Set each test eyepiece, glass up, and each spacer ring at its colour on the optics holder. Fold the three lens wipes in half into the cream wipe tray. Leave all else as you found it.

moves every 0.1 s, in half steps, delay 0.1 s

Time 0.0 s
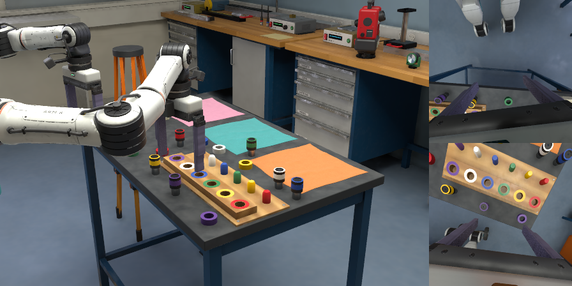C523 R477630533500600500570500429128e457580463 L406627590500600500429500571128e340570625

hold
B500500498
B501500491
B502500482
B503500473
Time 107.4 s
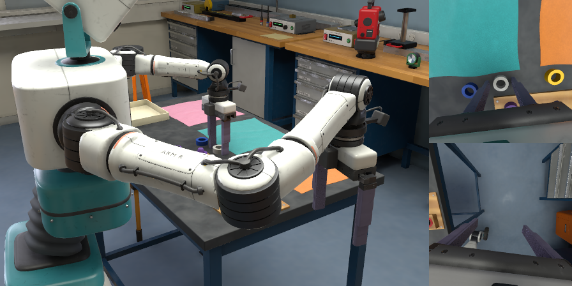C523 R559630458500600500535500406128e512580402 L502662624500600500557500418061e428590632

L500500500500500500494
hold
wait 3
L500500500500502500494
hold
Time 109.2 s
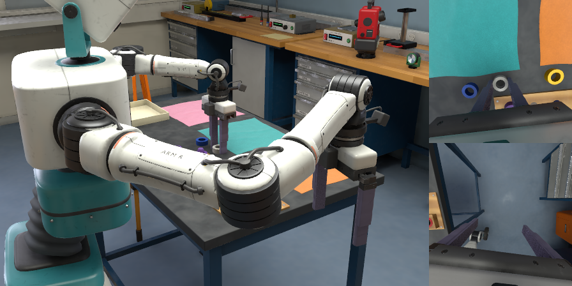C523 R559630458500600500535500406128e512580402 L502660624500600500557500418040e427589632

L500452500500496500500
L498440494500494500500e499474503
L497436484500494500500e499472503
L492450463500494500500
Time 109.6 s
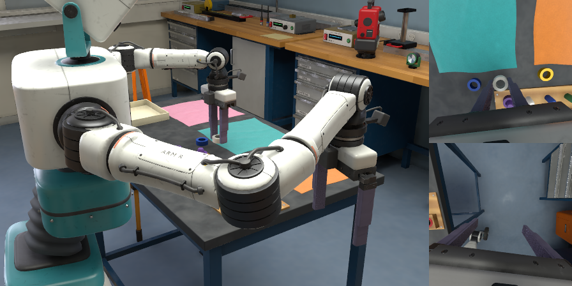C523 R559630458500600500535500406128e512580402 L502649623500600500559500420040e427584633

L487472441501494502500
L486488431499494503500
L488496428498494501500
L487500426498494501500
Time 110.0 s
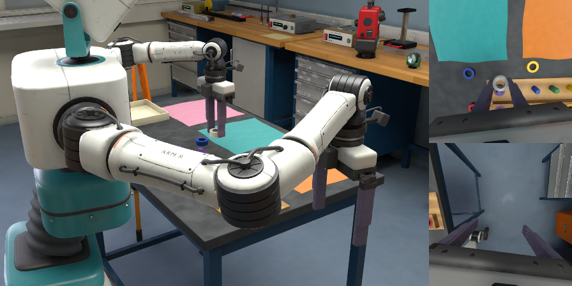C523 R559630458500600500535500406128e512580402 L499643610500600500563500422040e428583632

L486504429500494500500
L489512440500496500500
L492520454498496501500
L494524475
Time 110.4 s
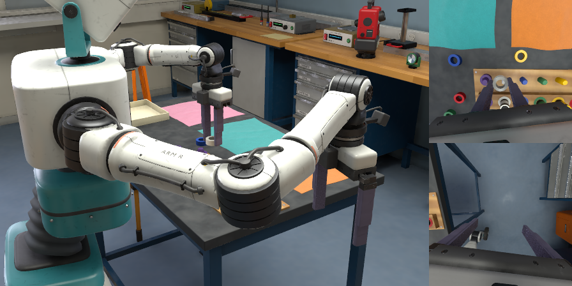C523 R559630458500600500535500406128e512580402 L497645596500600500566500425040e431585631

L497524490
L499514498
hold
hold
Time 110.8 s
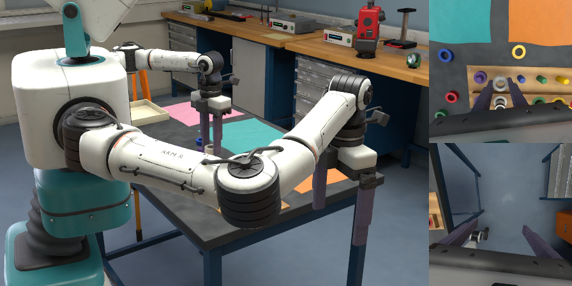C523 R559630458500600500535500406128e512580402 L496649594500600500567500426040e431586631

L500500500500498500500
L500504500
L500508500
L501510502
L503510501
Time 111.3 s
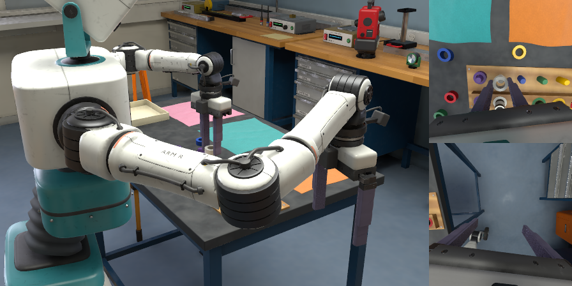C523 R559630458500600500535500406128e512580402 L496650594500600500567500426040e431587631

L502510499
L499510498
L500510500
L500510500
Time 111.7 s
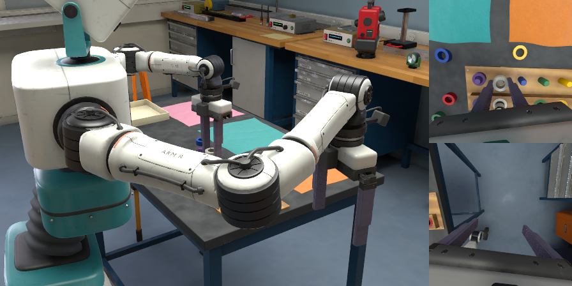C523 R559630458500600500535500406128e512580402 L496652594500600500567500426040e431587631

L500510500
L500508500
L500508500
L500510500
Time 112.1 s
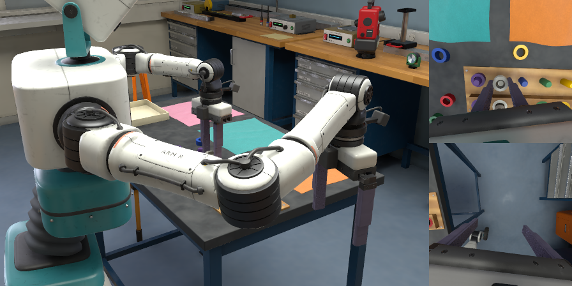C523 R559630458500600500535500406128e512580402 L496654594500600500567500426040e431588631

L500510500
L500510500
L500510500
L500510500
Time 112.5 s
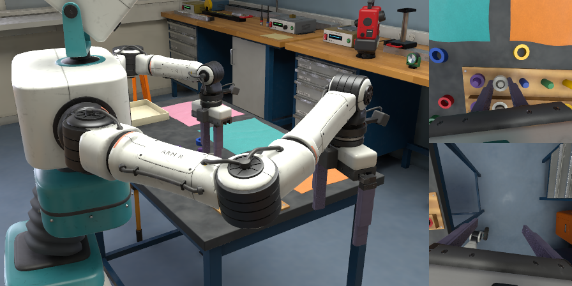C523 R559630458500600500535500406128e512580402 L496657594500600500567500426040e431589631

L500510500
L500508500
L500508500
L500510500
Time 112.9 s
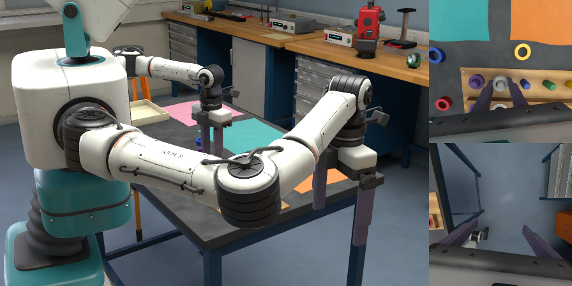C523 R559630458500600500535500406128e512580402 L496659594500600500567500426040e431590631

L500510500
L500508500
L500500500
hold
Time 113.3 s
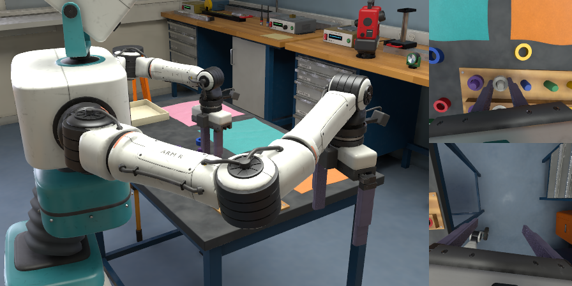C523 R559630458500600500535500406128e512580402 L496660594500600500567500426040e431590631

hold
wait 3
L500500500500500500512
hold
hold
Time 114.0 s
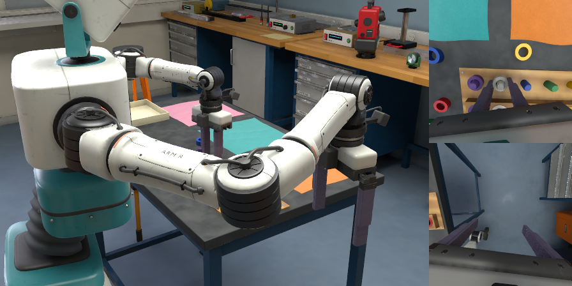C523 R559630458500600500535500406128e512580402 L496660594500600500567500426051e431590631

hold
hold
hold
L500490500
L500478500
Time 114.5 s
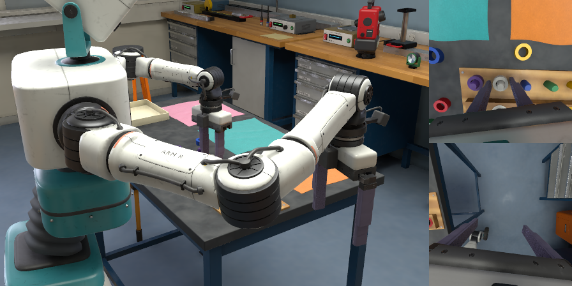C523 R559630458500600500535500406128e512580402 L496660594500600500567500426052e431590631

L500464500
L503452501500502500503
L516446499500504500500
L534448500500506500507
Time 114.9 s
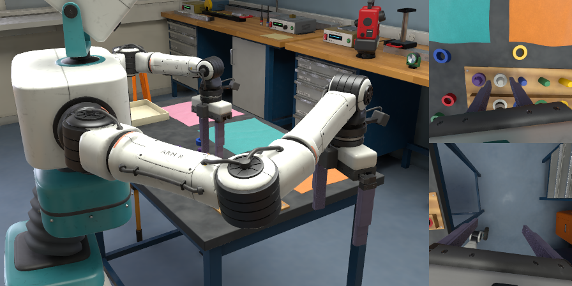C523 R559630458500600500535500406128e512580402 L498649594500600500566500425055e432587631

L552466498501506502500
L566488498503506501500
L573498498502508499500
L571502498499508498500
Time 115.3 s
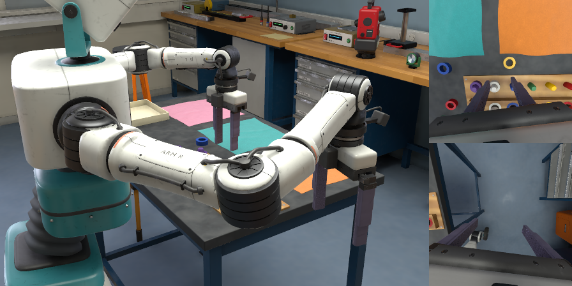C523 R559630458500600500535500406128e512580402 L511645594499600500562501422059e444585625

L561510499
L548520499501502497503
L527524500
L509522501
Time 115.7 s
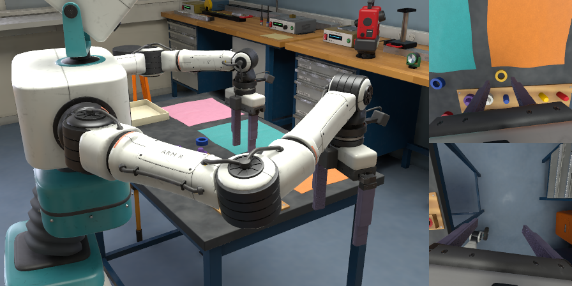C523 R559630458500600500535500406128e512580402 L522648593499600500560500420059e452586620

L503512501
L500504500
L500500500500500500500
hold
L500500500
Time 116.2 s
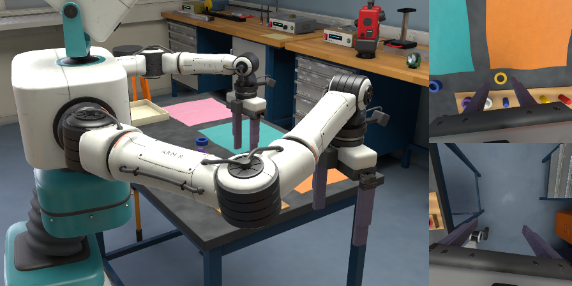C523 R559630458500600500535500406128e512580402 L522650594500600500560500420062e452587620

hold
hold
L500522500
L500546500
L500556500
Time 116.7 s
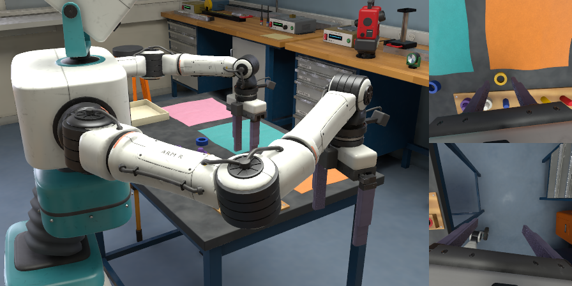C523 R559630458500600500535500406128e512580402 L522655594500600500560500420062e451589619

L500550500
L499530498
L500510500
hold
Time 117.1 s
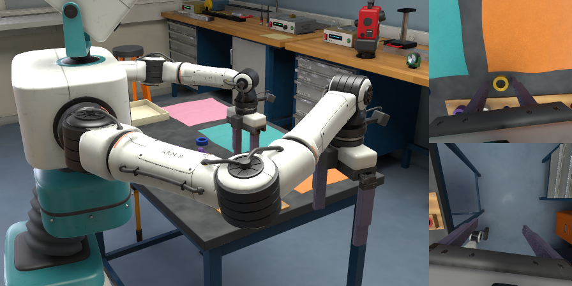C523 R559630458500600500535500406128e512580402 L522662594500600500560500420062e451592619

hold
L500500500500500500494
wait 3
L500500500500500500494
hold
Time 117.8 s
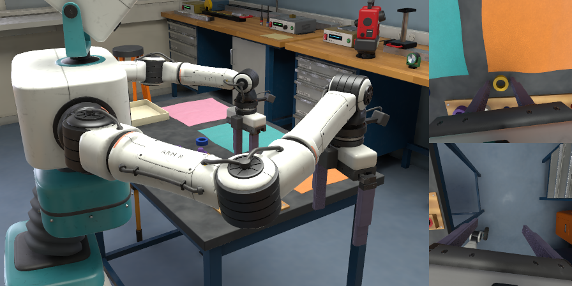C523 R559630458500600500535500406128e512580402 L522662594500600500560500420050e451592619

L500500500500500500494
hold
L500500500500500500494
hold
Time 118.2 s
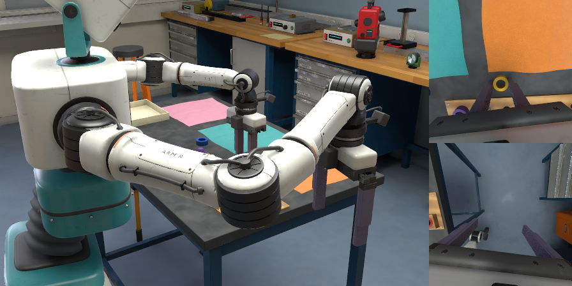C523 R559630458500600500535500406128e512580402 L522662594500600500560500420041e451592619

L500500500500500500494
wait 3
L500488500
L500476500
L500460500500498500500
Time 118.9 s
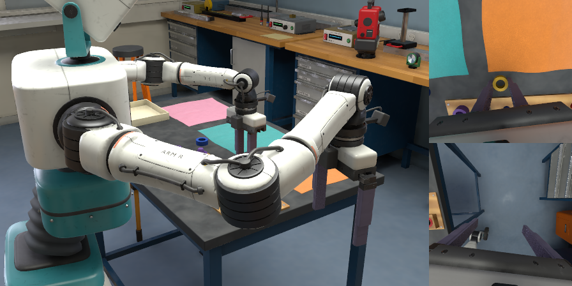C523 R559630458500600500535500406128e512580402 L522660594500600500560500420040e451591619

L499446498
L501436489500498500500
L500434479500496500500
L500454454
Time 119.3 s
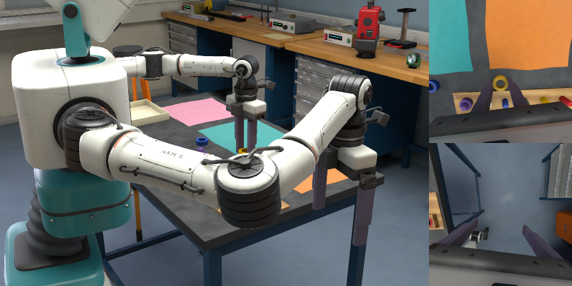C523 R559630458500600500535500406128e512580402 L522648592500600500562500421040e452586619

L501476432501498502500
L503492423501496502500
L502498422500496500500
L502502420
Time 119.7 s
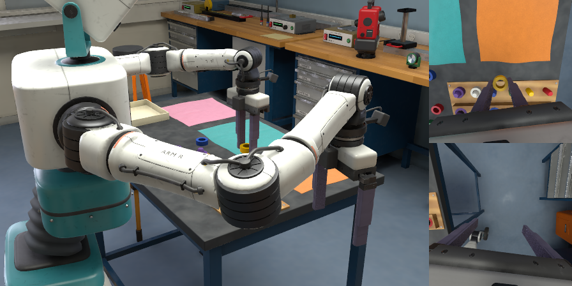C523 R559630458500600500535500406128e512580402 L522643577500600501564501423040e459585613

L502500420498498501500
L502500422498496501500
L503502423e530492463
L502510434499498498500e525498467
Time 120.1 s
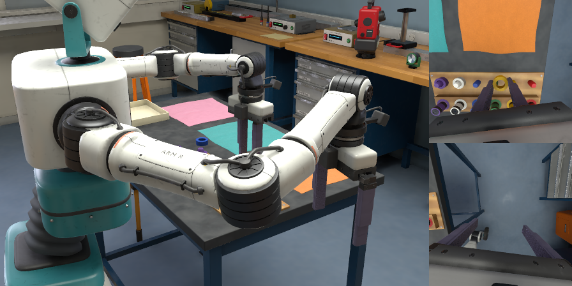C523 R559630458500600500535500406128e512580402 L523643560499600500566501425040e466584605

L501518449500496500500
L499526471
L501524489
L501514497
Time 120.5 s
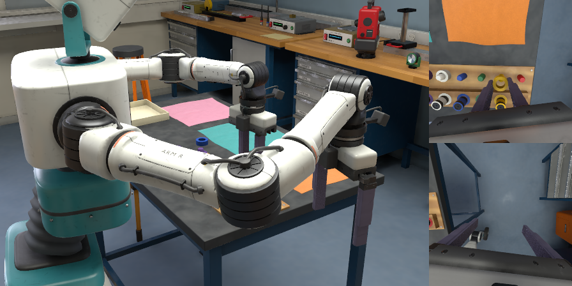C523 R559630458500600500535500406128e512580402 L523648551499600501567501426040e469587601

hold
hold
hold
L500502500
L500506500
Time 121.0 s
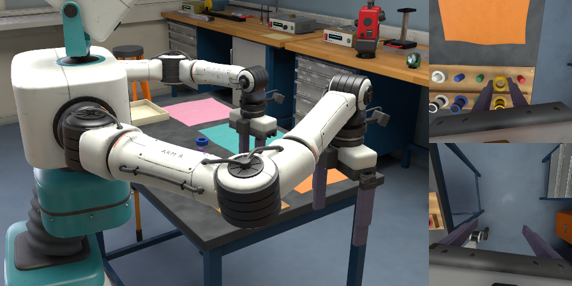C523 R559630458500600500535500406128e512580402 L523649550500600500567500426040e469587601

L500510500
L500510500
L500510500
L500510500
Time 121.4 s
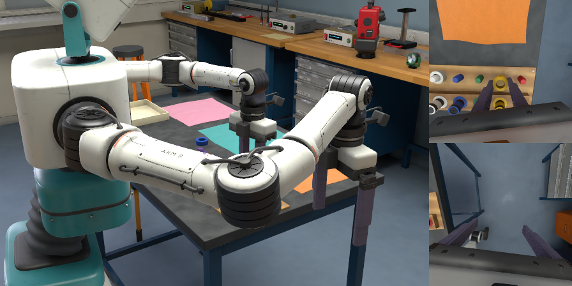C523 R559630458500600500535500406128e512580402 L523651550499600500567501426040e469588601

L501508502
L501508502
L500510500
L500510500
